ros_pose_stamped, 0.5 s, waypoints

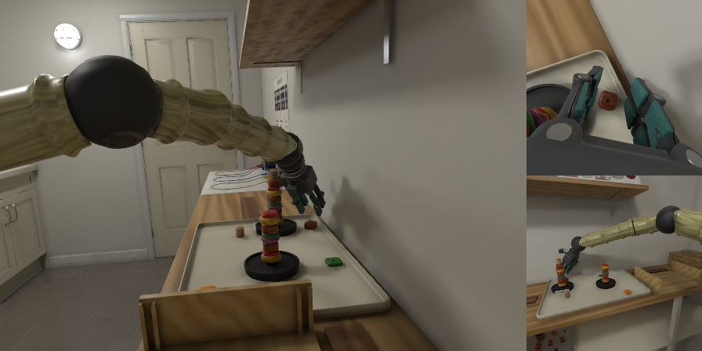R 1008 153 77, 44 42 -79, 68 -73 -1, 44. Camera 656 -751 343, 22 96 -17, 97 -24 -5
pose: {position: {x: 1.0075, y: 0.1525, z: 0.0771}, orientation: {x: -0.881, y: -0.345, z: -0.300, w: 0.123}}
gripper: {position: 0.0437}

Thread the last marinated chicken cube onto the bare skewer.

pose: {position: {x: 1.0086, y: 0.1523, z: 0.0385}, orientation: {x: -0.885, y: -0.334, z: -0.302, w: 0.119}}
